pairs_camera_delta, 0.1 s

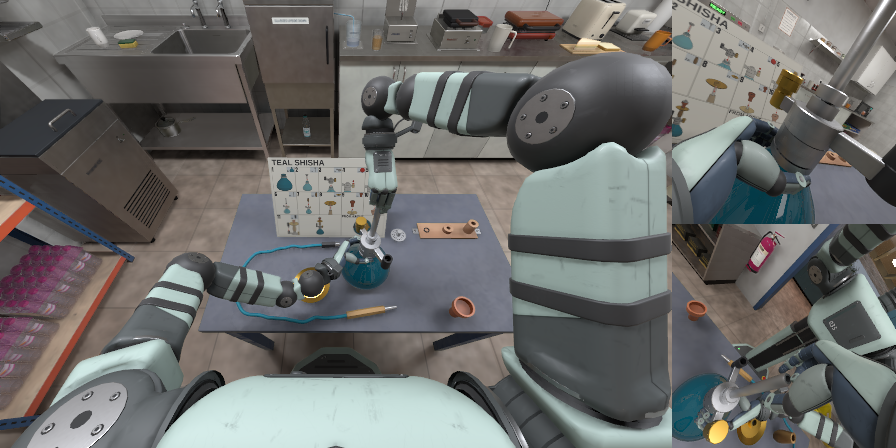R 99 -49 498, 0 57 82, 7 82 -57, 20, tips 13 17 104, 12 62 105, 6 37 62, -8 34 55. L 98 83 688, 97 6 23, 9 82 -57, 50, tips 13 -10 104, 17 -70 105, 4 -75 105, -10 -85 102. Base. Head 0 55. Camera 1459, 0 -57 -82

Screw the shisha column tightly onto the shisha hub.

R: position x=+0 y=+1 z=+0 rotation rx=+0.0 ry=-14.6 rz=-21.5 grip=-1 thumb thumb_x=+0 thumb_y=+0 thumb_z=+0 index index_x=+0 index_y=+0 index_z=+0 middle middle_x=+0 middle_y=-1 middle_z=+0 ring ring_x=+0 ring_y=+0 ring_z=+0 | L: position x=+0 y=+0 z=+1 grip=-15 thumb thumb_x=-2 thumb_y=-27 thumb_z=-6 index index_x=+0 index_y=+15 index_z=-2 middle middle_x=+0 middle_y=+9 middle_z=+0 ring ring_x=-1 ring_y=+6 ring_z=+1 | base forward=+0 left=+0 turn_left=+0.0
